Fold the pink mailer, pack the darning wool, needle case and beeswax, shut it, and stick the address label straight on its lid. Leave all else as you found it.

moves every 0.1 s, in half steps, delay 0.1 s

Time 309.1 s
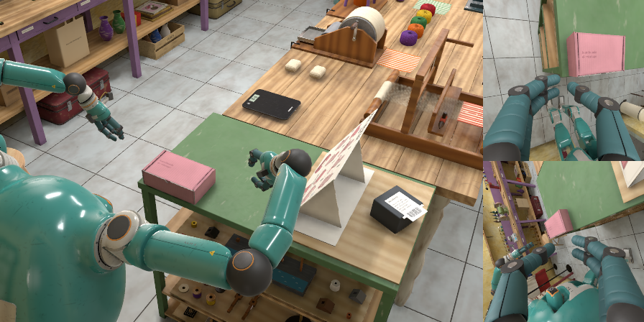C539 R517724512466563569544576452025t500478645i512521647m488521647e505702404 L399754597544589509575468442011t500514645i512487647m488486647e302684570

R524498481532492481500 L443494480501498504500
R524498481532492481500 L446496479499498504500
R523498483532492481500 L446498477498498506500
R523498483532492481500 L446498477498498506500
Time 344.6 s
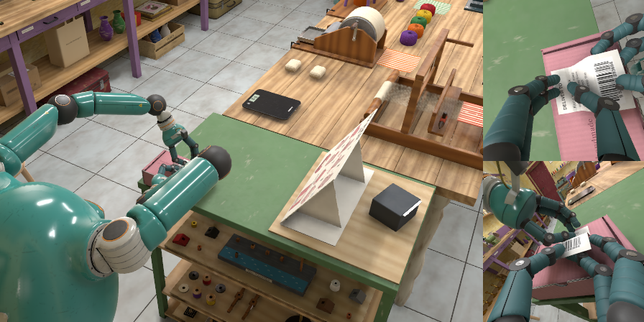C539 R454775574530518594580548465020t500491642i512547647m488509644e487711506 L464779592548585477432520430010t500514646i512487647m488488646e369715575

Rt500490502m500503499
Rm500502499 Lt500503500m500496502
Rm500501499
hold
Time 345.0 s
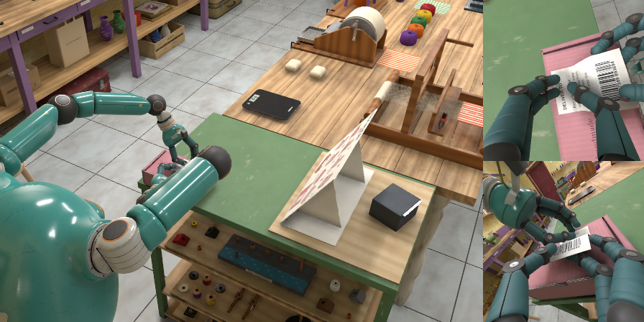C539 R454775574530518594580548465031t500480645i512547647m488509642e487711506 L464779592548585477432520430012t500516646i512487647m488487646e369715575

Rm500499501 Lt500500501
Rm500497501 Lt500498500
Rm500496501 Lm500495503
hold
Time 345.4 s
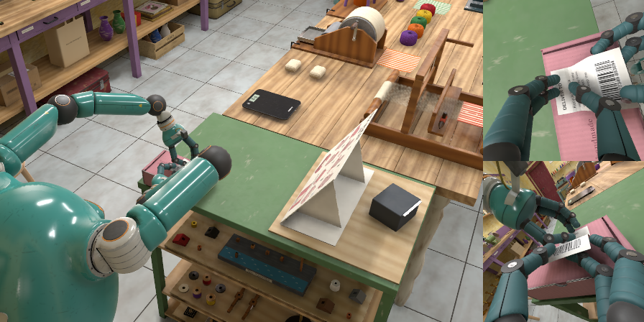C539 R454775574530518594580548465031t500479645i512547647m488508643e487711506 L464779592548585477431520430012t500516646i512487647m488487646e369715575

R499502502
R499504502
Rm500498498
Rm500500498
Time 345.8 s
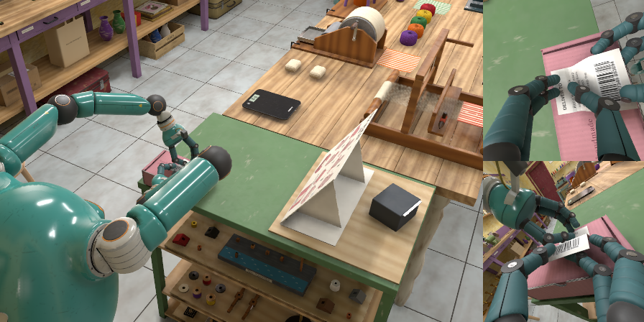C539 R454776574530518594580548465030t500479645i512547647m488507643e487712506 L464779592548585478432520430011t500515646i512487647m488487646e368715575

R499500502m500502499 Lm500494503
Rm500503499
Rm500503500
Rm500502501
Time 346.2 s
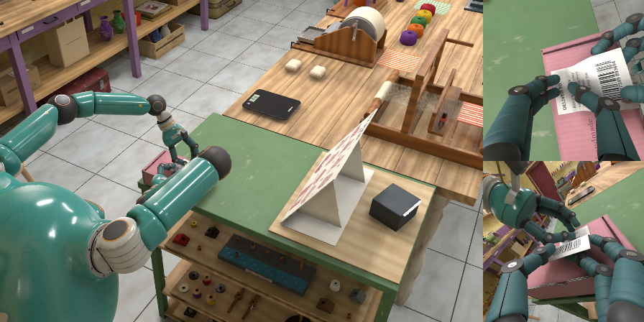C539 R454776574530518594580548465031t500479645i512547647m488508641e487712506 L464779592548585477432520430011t500515646i512487647m488487646e368715575

Rm500502502
Rm500499502 Lm500494503
Rm500498501
Rm500497501
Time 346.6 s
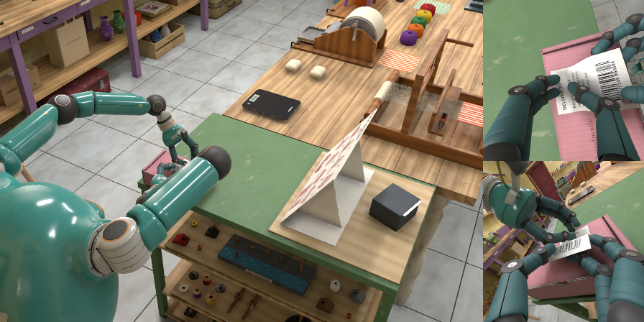C539 R454776574530518594580548465031t500479645i512547647m488509643e487712506 L464779592548585477432520430011t500515646i512487647m488487646e368715575

Rm500496500 Lm500493503
R496502492m500496499
R489502482m500498498
R485500471m500501499
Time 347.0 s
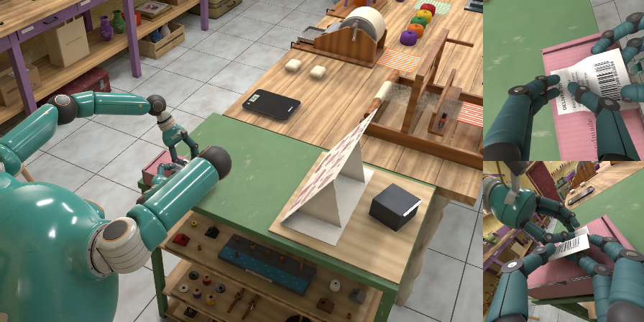C539 R453776573530518594580548465030t500479645i512547647m488506644e487712506 L464779592548585477432520430011t500515646i512487647m488487646e368715575

R488498466498502499500t500498501m500501500
R519488458500506500500t500497501m500501502
R557472450500510500500t500496501m500499501
R580464445500514500500t500497500m500498501
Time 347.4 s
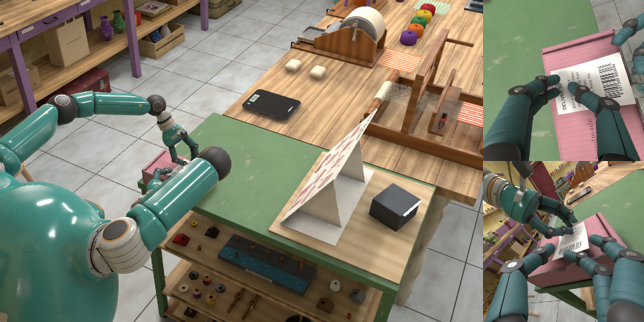C539 R457772563534519592579548462033t500477646i512547647m488507644e491710503 L464779592548585477431520430011t500515646i512487647m488487646e368715575

R584464447500514500500m500499501
R557476465500510500500 Lm500493504
R524490487t500499500m500501501
R504500501
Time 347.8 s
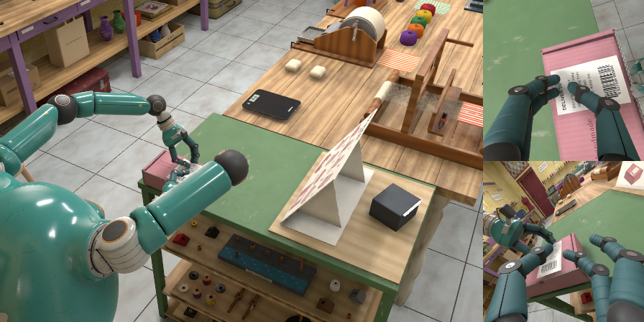C539 R468767554540519590576548456034t500475646i512547647m488506645e499704493 L464779592548585478432520430011t500515646i512487647m488487646e368715575

hold
L500518500m500492503
hold
L497512497
L492496487
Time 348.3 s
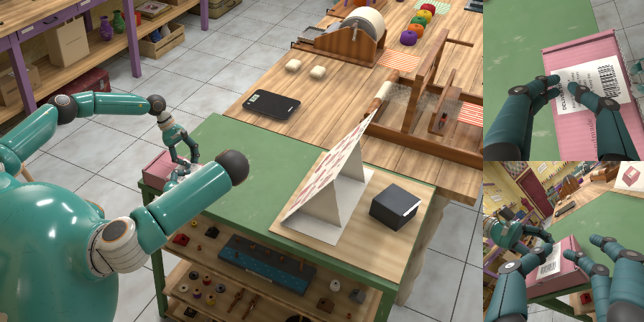C539 R468767554540519590576548456035t500475646i512547647m488506645e499704493 L464779592548585478432520430011t500515646i512487647m488487647e368715576

L486488474e479472505
L480496461m500498501e470470507
L476504460m500505498
L483504475m500506497
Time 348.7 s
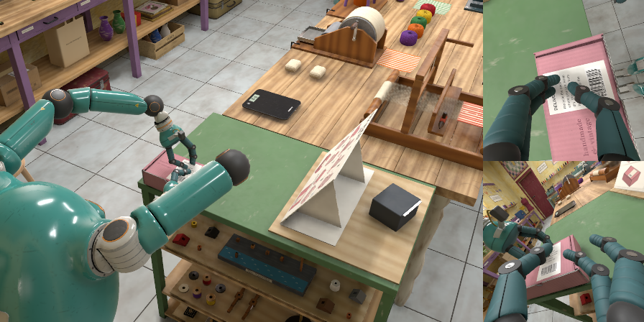C539 R469767555540518590576548456035t500475646i512547647m488506645e499704493 L460778585547585477431520430014t500515646i512487647m488481649e362710577

L489498482m500506497
L478498461
L469504449
L479506468
